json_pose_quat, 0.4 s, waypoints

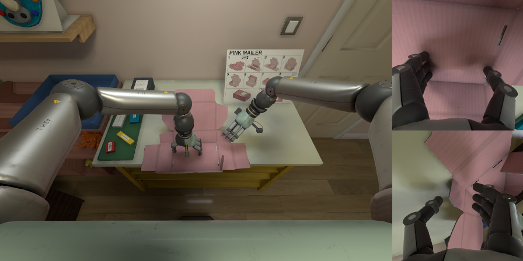R 564 -172 56, -16 50 -85, -80 44 41, 59, tips 0 -39 144, 23 37 146, 0 38 146, -23 37 146. L 489 42 19, 0 -1 -100, -3 100 -1, 106, tips 0 63 145, 23 -61 146, 0 -61 147, -23 -61 147. Base. Head 0 55. Camera 125 -2 710, 57 0 -82, 0 -100 0
{"right": {"position": [0.564, -0.172, 0.056], "rotation": [0.052, -0.459, 0.845, 0.268], "gripper": 0.059, "thumb": [0.000, -0.039, 0.144], "index": [0.023, 0.037, 0.146], "middle": [0.000, 0.038, 0.146], "ring": [-0.023, 0.037, 0.146]}, "left": {"position": [0.489, 0.042, 0.019], "rotation": [0.001, -0.014, 1.000, -0.004], "gripper": 0.106, "thumb": [0.000, 0.063, 0.145], "index": [0.023, -0.061, 0.146], "middle": [0.000, -0.061, 0.147], "ring": [-0.023, -0.061, 0.147]}, "base": [0.000, 0.000, 0.000], "head": [-0.002, 0.960]}

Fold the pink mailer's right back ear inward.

{"right": {"position": [0.532, -0.144, 0.057], "rotation": [0.048, -0.400, 0.866, 0.295], "gripper": 0.060, "index": [0.023, 0.038, 0.146], "middle": [0.000, 0.037, 0.146], "ring": [-0.023, 0.038, 0.146]}, "left": {"position": [0.487, 0.043, 0.007], "rotation": [0.000, -0.009, 1.000, -0.003], "gripper": 0.091, "thumb": [0.000, 0.055, 0.146], "index": [0.023, -0.057, 0.148], "middle": [0.000, -0.058, 0.148]}, "head": [-0.003, 0.960]}
